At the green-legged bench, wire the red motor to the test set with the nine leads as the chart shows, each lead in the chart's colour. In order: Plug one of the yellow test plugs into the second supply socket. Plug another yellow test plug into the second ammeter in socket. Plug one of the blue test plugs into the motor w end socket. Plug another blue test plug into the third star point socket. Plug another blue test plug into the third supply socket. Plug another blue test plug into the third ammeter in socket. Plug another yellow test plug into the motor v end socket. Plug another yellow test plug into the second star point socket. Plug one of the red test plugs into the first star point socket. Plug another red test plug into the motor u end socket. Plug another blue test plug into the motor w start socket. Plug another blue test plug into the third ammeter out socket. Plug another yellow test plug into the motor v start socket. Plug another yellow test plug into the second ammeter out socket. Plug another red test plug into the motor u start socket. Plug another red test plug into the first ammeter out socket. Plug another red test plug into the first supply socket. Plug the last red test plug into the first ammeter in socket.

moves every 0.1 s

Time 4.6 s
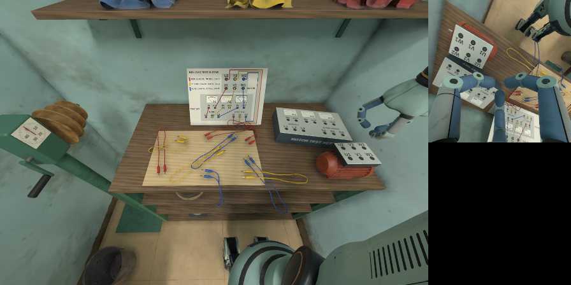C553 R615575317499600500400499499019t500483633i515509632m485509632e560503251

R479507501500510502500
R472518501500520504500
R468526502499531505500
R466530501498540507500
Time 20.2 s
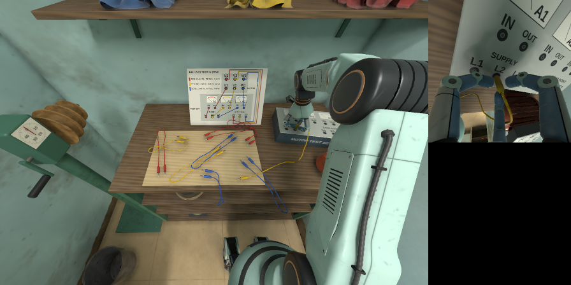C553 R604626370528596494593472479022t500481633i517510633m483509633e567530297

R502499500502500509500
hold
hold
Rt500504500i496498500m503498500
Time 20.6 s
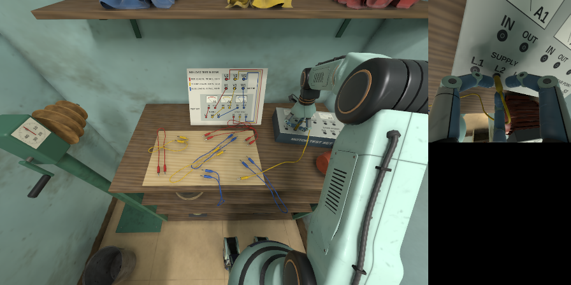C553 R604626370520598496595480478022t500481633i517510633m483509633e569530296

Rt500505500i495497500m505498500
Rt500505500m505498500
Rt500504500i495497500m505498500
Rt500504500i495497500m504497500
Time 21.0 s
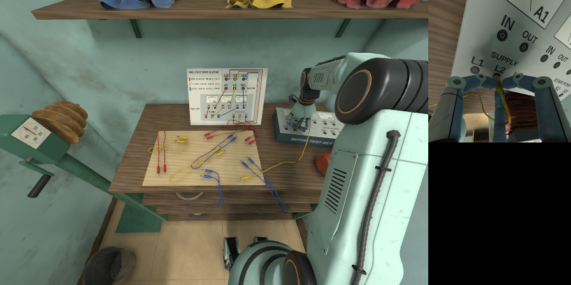C553 R604626370520598496595479478011t500487633i511507633m488507633e569530296

Rt500499500i495497500m500499500
Rt500504497i494496495m506496496
Rt500511493i487492489m514492490
Rt500512492i486492487m515492488
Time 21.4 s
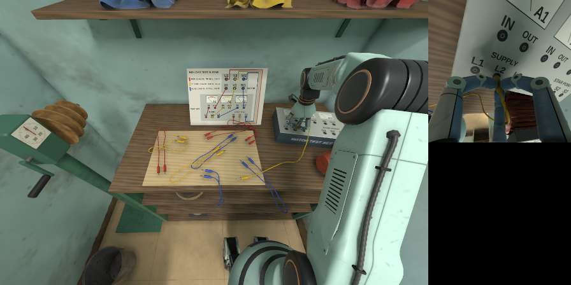C553 R604626370520598496595480478007t500487633i509505633m490506633e569530296

R501502499t500513492i485492487m515491488
R502504498t500514491i484491486m517490486
R502506498t500515489i482489483m518489483
R502509499m519489483
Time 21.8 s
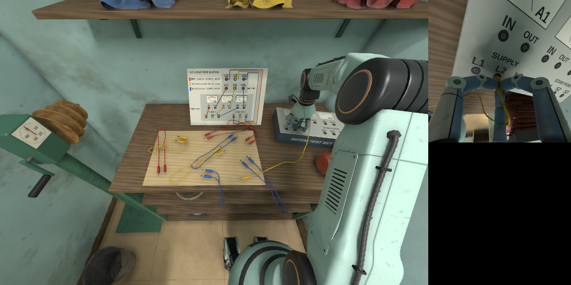C553 R604626370520598496595480478007t500488632i509506632m490507632e569530296

R502511499t500515490
R503512499m518488484
R503513499
R502512499499500499500
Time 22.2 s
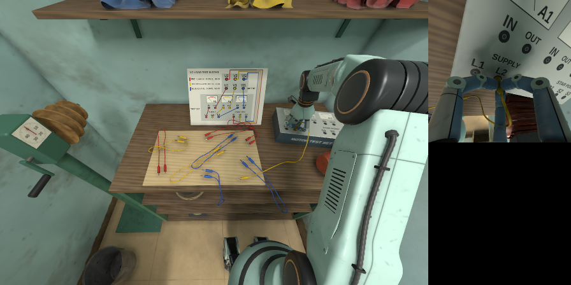C553 R604628370520598496595480478007t500488631i509506632m490507632e570530297

R503514499
R503516498
R501501501500500500500
hold
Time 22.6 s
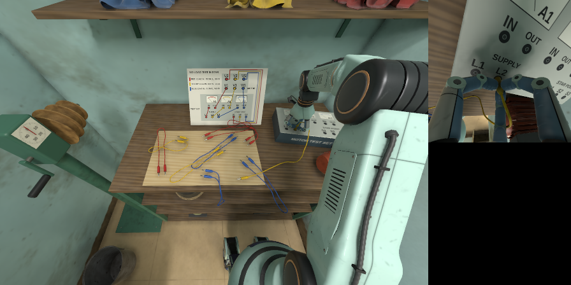C553 R604628370520598496595480478007t500488632i509506632m490507632e569530296

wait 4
Rt500514491i482489485m518489485
R501503501t500508495i489493491m511492491
Rt500500499i500499498m501498498
R501501501t500495501i506503501m495502501
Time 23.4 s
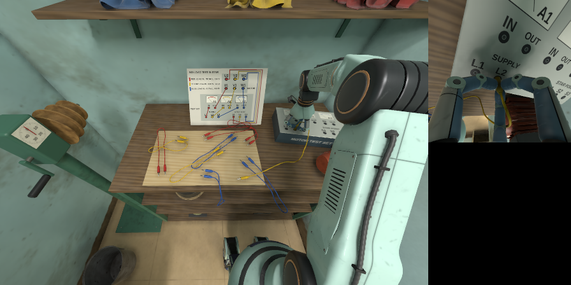C553 R604628370520598496595480478009t500487631i510506632m490507631e569530297

R498495501t500494501i507503501m494502501
R493488500t500495501i506504501m494503501
R486480496499499502500t500498500i502502500m497501500
R480476492499498505500m499500500
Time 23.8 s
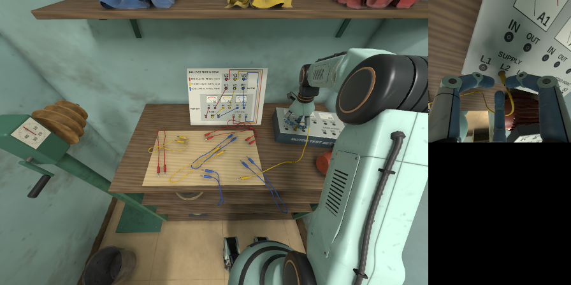C553 R600621369518598496596482479021t500482632i516509633m484509632e568528294

R470479482498496508500t500501500i499499500m501500500
R462486472498494511500m501500500
R460497465498493514500
R461506461497492516500
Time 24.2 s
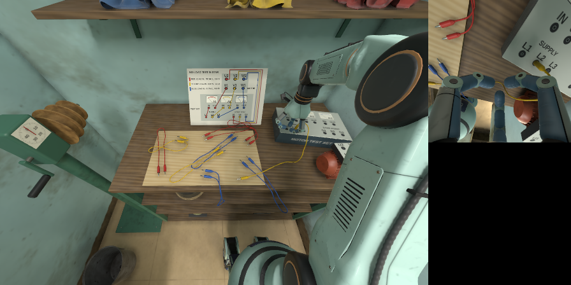C553 R583617356501600495599498489019t500483632i515509633m485509632e564519284

R464510461498492517500
R463512460498492518500
R463512460499492518500
R462512459499491519500
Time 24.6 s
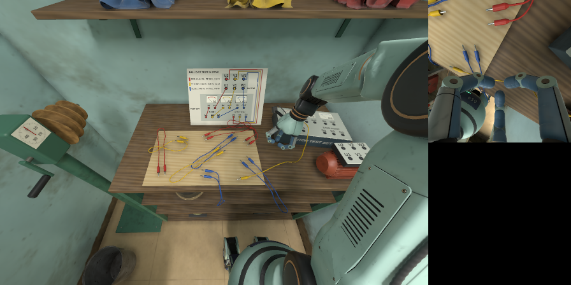C553 R566622339477597492597523501019t500483632i515508633m485509632e562513275

R463512459500491519500
R462514460500492518500
R462516461501493517500
R464519463501494515500
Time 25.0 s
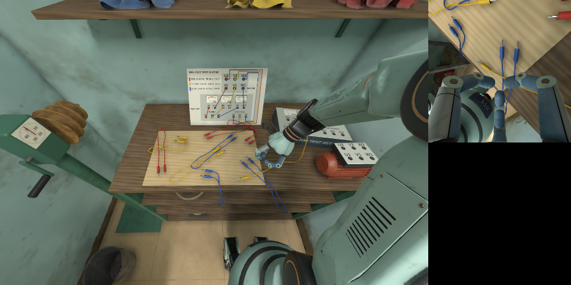C553 R549628322455588489588547512019t500483632i515508633m485509632e560510270

R470523470501495513500
R477526478501496510500
R485524487501497506500
R492519494500499503500
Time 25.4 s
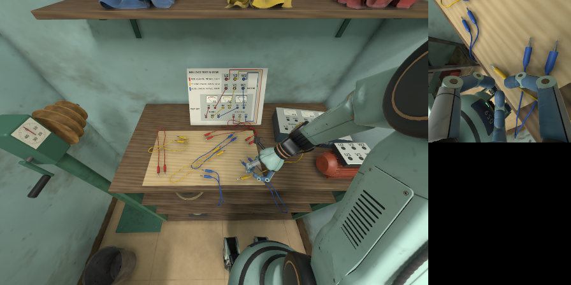C553 R539638313445583488581556518019t500483632i515508633m485509632e561513274

R497511498
hold
hold
R500501499
R498502499
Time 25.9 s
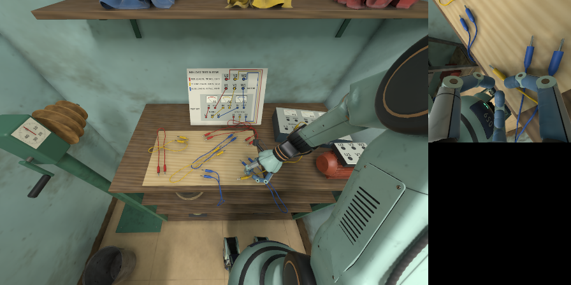C553 R539640313444582488580557517019t500483632i515508633m485509632e562514277

R496503499
R496503499
R496504499
R496504499
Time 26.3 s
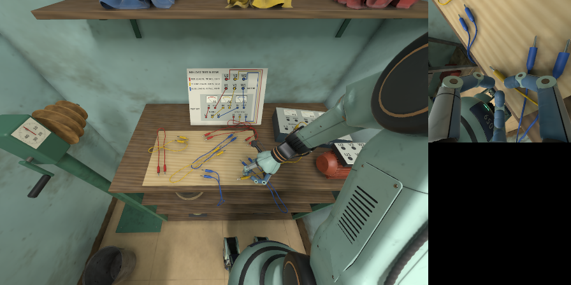C553 R538641312444582488580557517019t500483632i515508633m485509632e561514278

R495503499
R495503499
R496504499
R496504499
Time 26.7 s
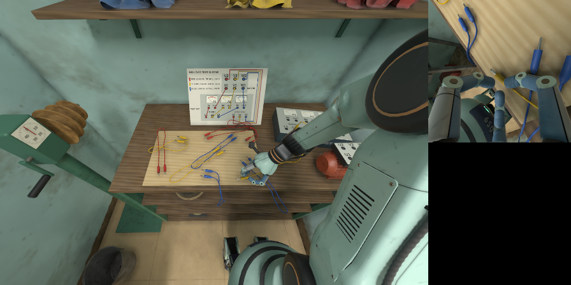C553 R535643312444582488580557517019t500483632i515508633m485509632e560515279

R496503499500501501500
R496503499
R497505499
R498506499
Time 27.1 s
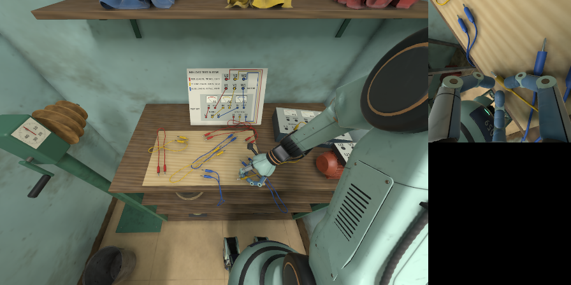C553 R534644312444582488580558516019t500483632i515508633m485509632e560516280

R498505500
R499505500
R499505500
R500506500
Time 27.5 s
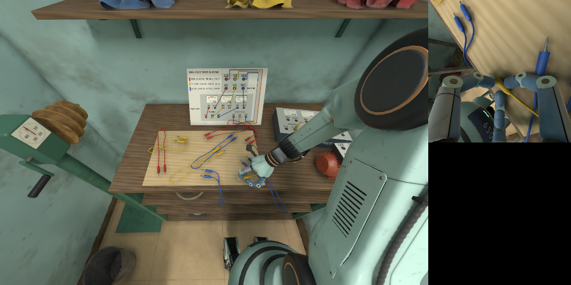C553 R533647311444582488580558517019t500483632i515508633m485509632e560517282

R500500500
hold
Ri500501500m500501501
hold
hold
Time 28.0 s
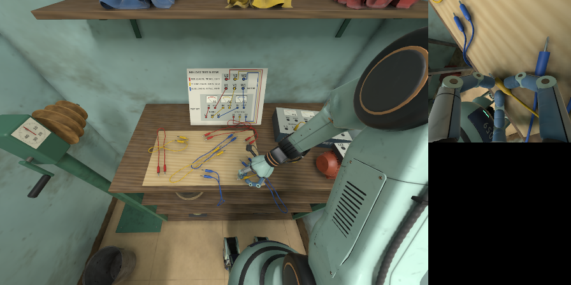C553 R533647311444582488580558516018t500483632i515508632m485508633e560517282

hold
R500501500
R500502500
R500502500
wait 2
Rt500505500i496499500m504499500
R499501500501500499500
Rt500505500i496498500m504498500
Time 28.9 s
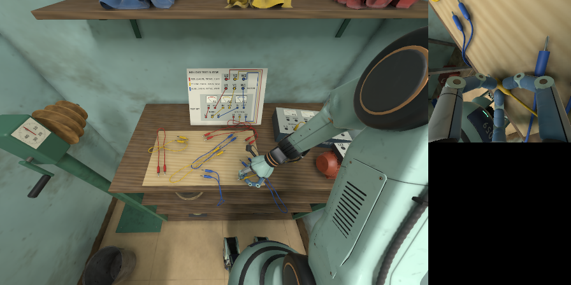C553 R533647311445583489581556517012t500487632i512507632m487507633e560517282

Rt500504500i496498500m505498500
Rt500500499i499499499m502500499
Rt500502498i496498497m505498496
Ri496498496
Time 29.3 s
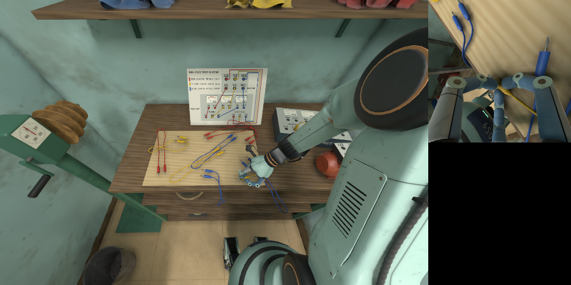C553 R533647311445582489581557517010t500488631i512506632m488506633e560517282

Ri495498496
R500498500t500502499i494498496m506498496
R500493500t500502499i493498496m507497495
R500486500t500502499i492498495m508497494
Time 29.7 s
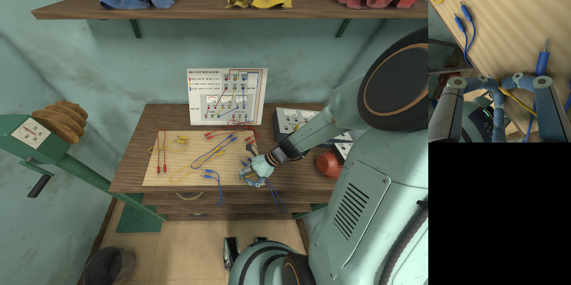C553 R533645311445583489581556517009t500490630i512505632m488506632e560516280

R500481500m509497494
R500479500i491498495
R500480500t500501500
R500488500
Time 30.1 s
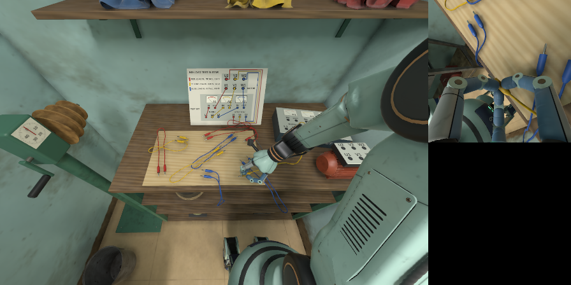C553 R533636311445583489581556517008t500490630i512505632m487506632e559512273

R500496500i491498494
hold
Rt500500501i491499494m510497493
hold
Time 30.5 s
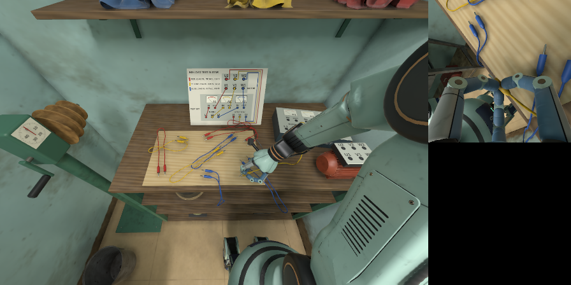C553 R533636311445583489581556517008t500490630i511505632m488506632e558511272

hold
R500492500i490499494
R501483501
R502473502500500499500
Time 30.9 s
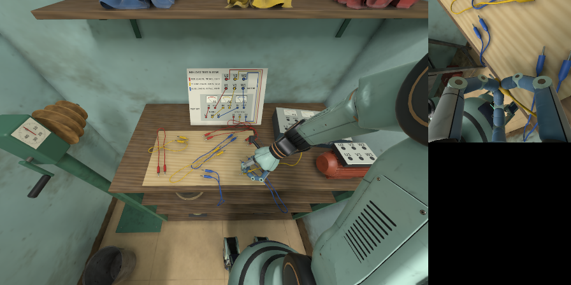C553 R533631312445583489581556517008t500490630i511505632m487506632e558510269

R505465503501501498500
R511456507503503494500t500500501m510498493
R517450513504504491500
R525454520506505489500
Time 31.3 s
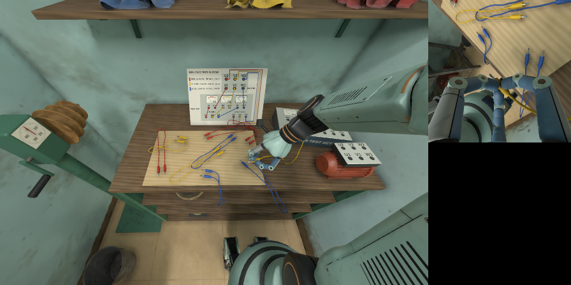C553 R540611316453588496587547516008t500490631i511505632m487506632e555504253

R534462526507507487500i490499493
R540471531509509485500
R542481533511510484500
R544488534512511485500t500499501
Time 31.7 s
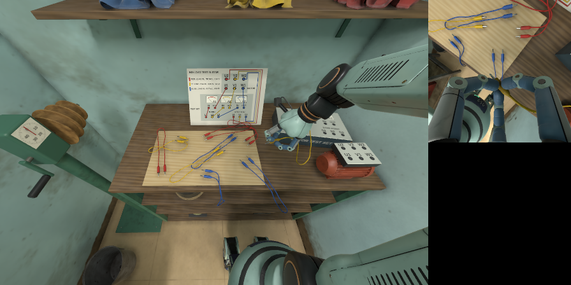C553 R558600330474596515597525508009t500490631i511506632m487506632e554502246

R547491536513512485500
R546495535512513487500
R547497536512514488500i490500494
R546500536509514490500
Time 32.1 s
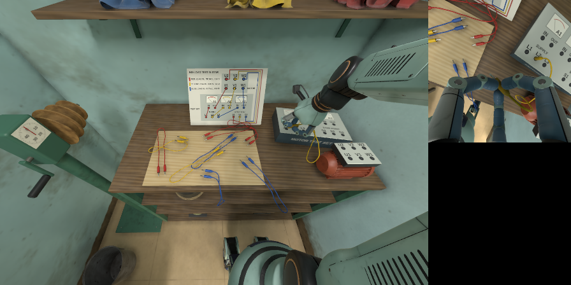C553 R576598344494595532599509494009t500489631i511506632m487506632e555503249

R547502537507514493500
R547505538502514495500
R548507538497514495500
R546510537491515495500
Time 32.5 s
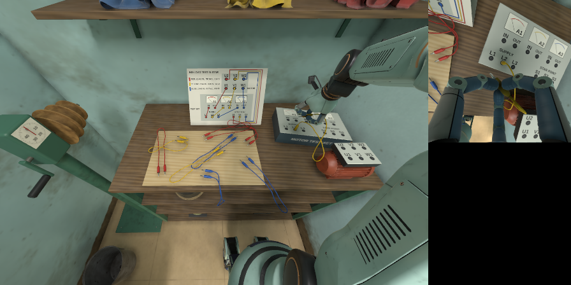C553 R597599360509594533596501473009t500489632i511506632m487506632e562508264

R544512536487515495500m511498493
R541514535484514494500
R538518533482514492500i491498494
R533524530483513489500
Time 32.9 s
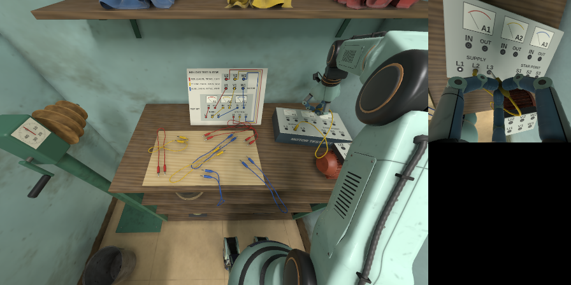C553 R618605376523597503586481453009t500489632i511507632m487505632e572525290

R529529526483512488500
R521531519485509489500
R513532513488507490500
R506528507492505493500i491497494
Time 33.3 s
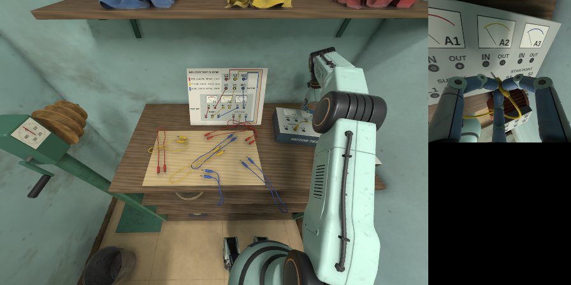C553 R626617383536591480575459448009t500489632i511507632m487505632e577553311

R502523503495502496500
R501513501498500498500m512499493
hold
R500501500500500499500
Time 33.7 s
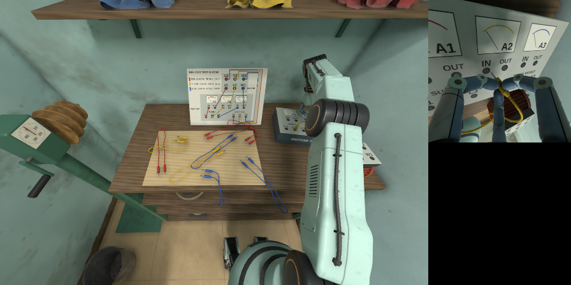C553 R627622383539589477573455449009t500489632i511507632m487505632e577561314

hold
hold
hold
R499501499
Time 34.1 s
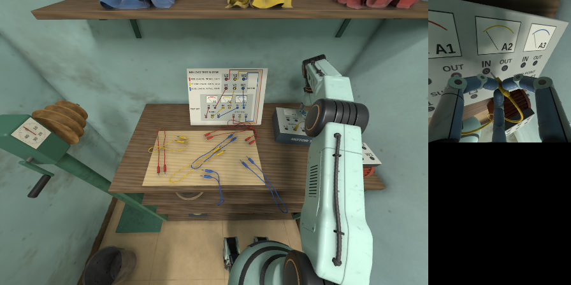C553 R627622383539589477573455449009t500489632i511507632m488505632e577561314

R497503498
R497504498
R497505498
R498505499m511500493
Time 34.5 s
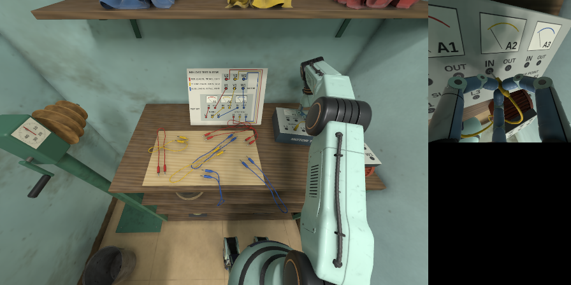C553 R626624382539589477573455449009t500489632i511507632m488505632e576559314

R499505500
R499505500i491496494
hold
R500501500
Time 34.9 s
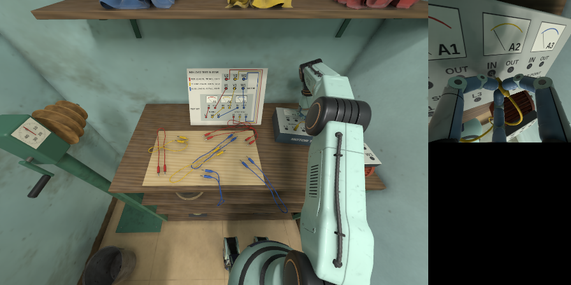C553 R625626382539589477573455449009t500489632i511507632m488505632e576559314

hold
hold
R500500500t500502500i489495491m514499491
R499500502t500504499i487494490m516498489
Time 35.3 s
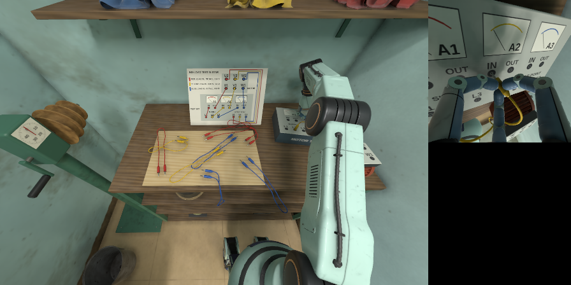C553 R625626382539589477573455449009t500489632i511507632m488505632e576559314

R497500504i487494489
R496499504t500504498
R496500504
R497500505t500502499
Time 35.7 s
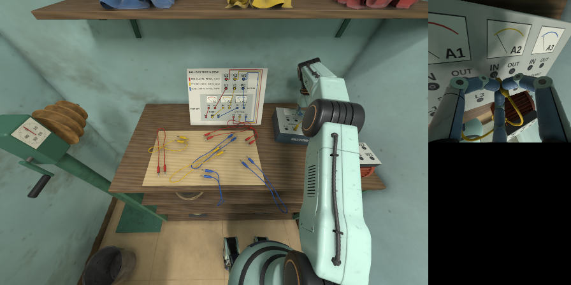C553 R624625384539589477573455449008t500491631i512506632m488506632e576562315

R497502504i486495490
R498504503t500501500
R499506501
R500507501
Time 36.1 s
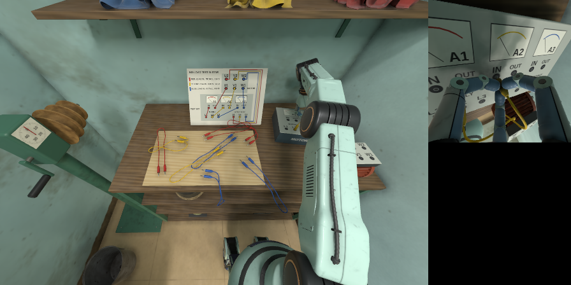C553 R623626385539589477573455449008t500491631i512506632m489507631e576564316

R500508501500500501500m514496490
R500506501
R500505500i485496489
hold
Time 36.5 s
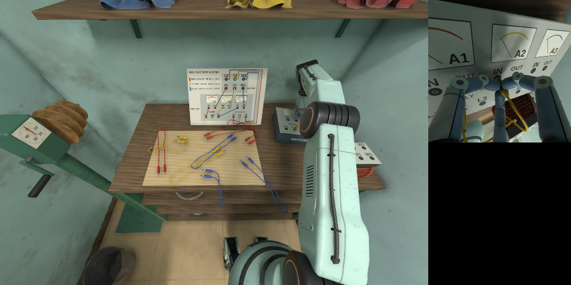C553 R624628385539589477573455449008t500491631i512506631m489507631e576564316

Ri485497490
hold
R500500501
hold
hold
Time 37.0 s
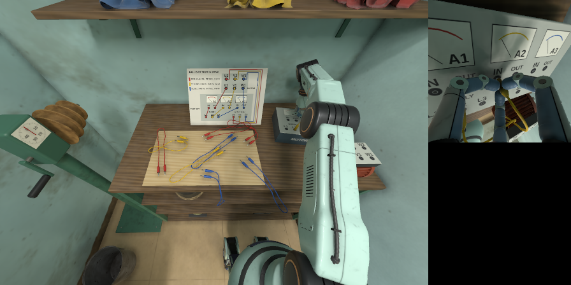C553 R624628385539589477573455449008t500491631i512506631m489507631e576564316

hold
R500500500i484497489
hold
Ri484498489
Rt500500499m514496491
hold
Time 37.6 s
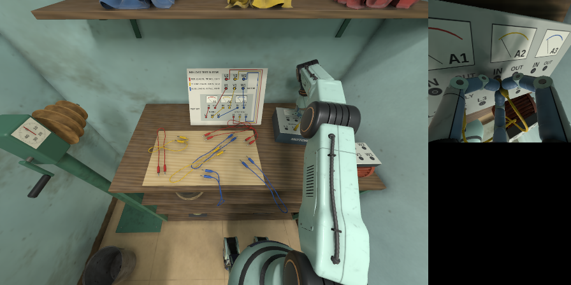C553 R624628385538589477574455449008t500491631i512506631m489507631e576564316

R500501501t500501500i492498495m507498496
R499503501t500500501i500500501m501500500
Rt500498500i502501500m498501500
Rt500495500i504502500m497502500
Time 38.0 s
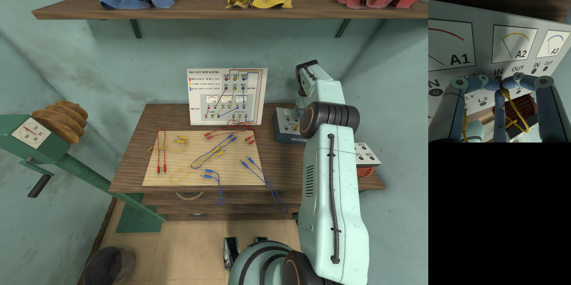C553 R623628385539589477573455449011t500490631i513507632m487508631e576564316

Rt500492500i505503500m495503500
Rt500493501i504503501m495503501
Rt500495501i501501501m498501501
Rm500499501
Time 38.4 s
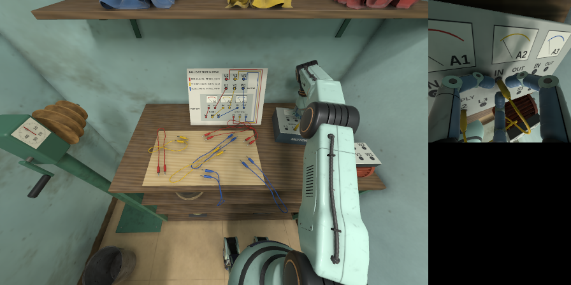C553 R623628385538589477574455449022t500483632i517509632m483510632e576564316

R501499500501500501500i499500500
R501497499502500504500
R502495498504500507500
R503496498505500509500
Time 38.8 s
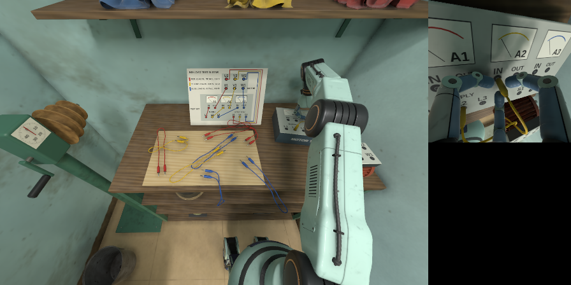C553 R624627385532593481576463447022t500481632i516509633m484509633e577561314

R504497498506500511500
R503497499506500513500
R503497498505500510500
R501498499
